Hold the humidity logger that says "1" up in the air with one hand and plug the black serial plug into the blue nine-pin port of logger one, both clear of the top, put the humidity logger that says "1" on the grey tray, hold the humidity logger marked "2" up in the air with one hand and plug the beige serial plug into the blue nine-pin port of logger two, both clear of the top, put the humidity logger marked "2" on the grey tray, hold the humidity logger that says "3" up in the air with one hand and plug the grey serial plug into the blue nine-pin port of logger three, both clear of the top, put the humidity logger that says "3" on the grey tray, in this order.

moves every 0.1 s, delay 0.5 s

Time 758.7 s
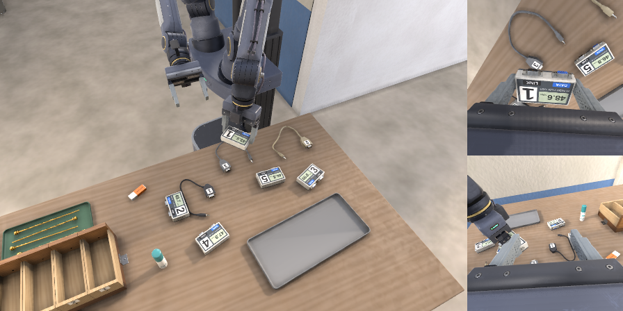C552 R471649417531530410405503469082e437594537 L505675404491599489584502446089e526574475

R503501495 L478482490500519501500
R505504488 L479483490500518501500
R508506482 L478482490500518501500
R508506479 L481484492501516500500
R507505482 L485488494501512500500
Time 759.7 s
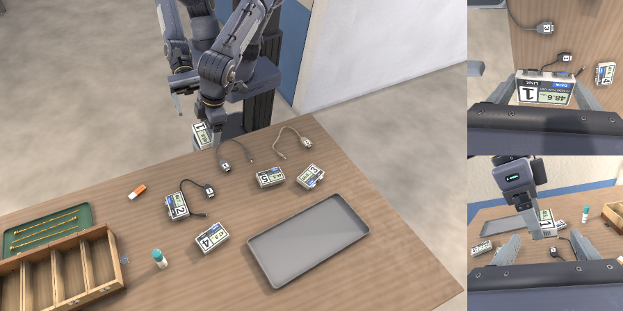C552 R475652407531530410405503469082e438601529 L483659392486599500535505406089e527581460

hold
R502502495
R504505489
R506507485
R506506486
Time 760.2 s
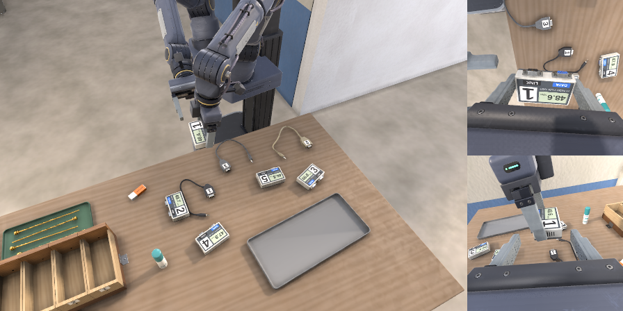C552 R475653406531530410405503469082e438603528 L482658391485599500531505405089e527582459

R506504487500500500500
R505503488
R504503489
R503503491
R502501496
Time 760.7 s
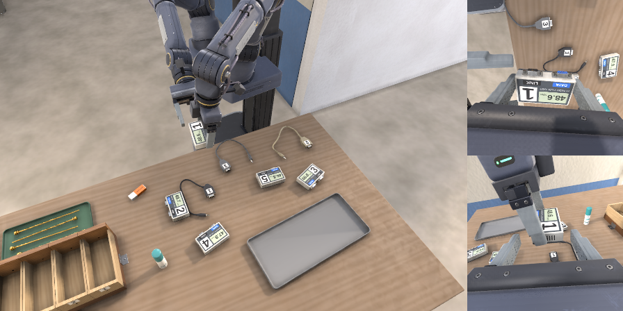C552 R477656400531530410405503469082e437610523 L482658391486599500531505405089e527582459

hold
hold
R501499502500500500460
R501499502500500500460
R501499502500500500460
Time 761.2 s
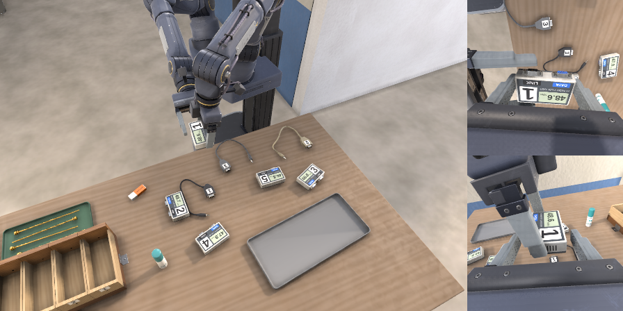C552 R479658394531531410405503469082e436619519 L482658391486599500531505405089e527582459

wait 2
R501499502500500500460
R500499502500500500490
R500499502500500500490
R500499502500500500490
hold
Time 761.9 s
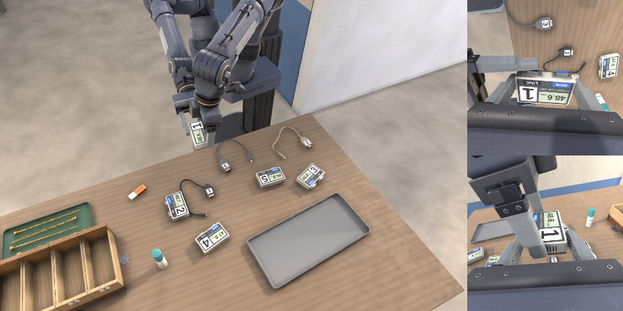C552 R479658394531531410405503469061e436619519 L482658391486599500531505405089e527582459

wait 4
L501499502500500500513
hold
hold
hold
R501498501 L500498501
hold
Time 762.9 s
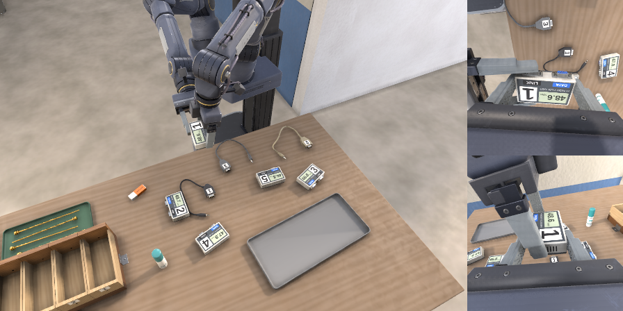C552 R479658394531531410405503469061e436619519 L482658391486599500531505405089e527582459

L501493501
L503482502
L505468501499499500500
L506457500499497500500
R495500501499501500500 L506467499499492500460
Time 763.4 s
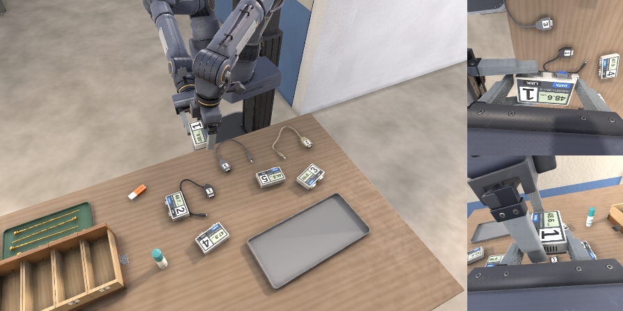C552 R479657394531531410405504469061e435619519 L482657391486599500531505405102e527582459

R485502498499503500500 L503492497499486500460
R472504495500506500500 L500514495499481500460
R460505491500509500500 L498523495498480500500
R452506489500511500500 L498524496498480500469
R448508489499511500500 L499524496498480501500
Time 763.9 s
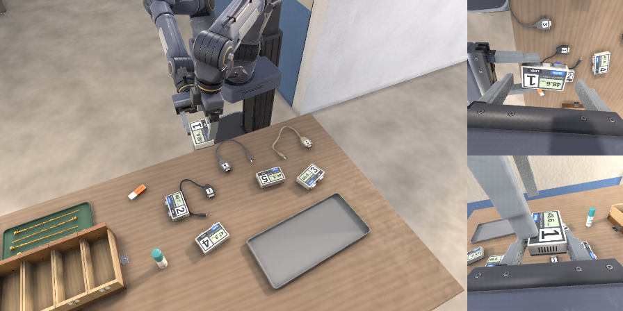C552 R479657394531531410405503469061e435619519 L484644391485599499534504406102e527580462

R447508489500511500500 L499524495498480501500
R445508489500512501500 L499524495498479500500
R449507489500511500500 L498523495498480500500
R452506490499510500500 L499524495498480500500
R458507492499509500500 L499525495498480500500
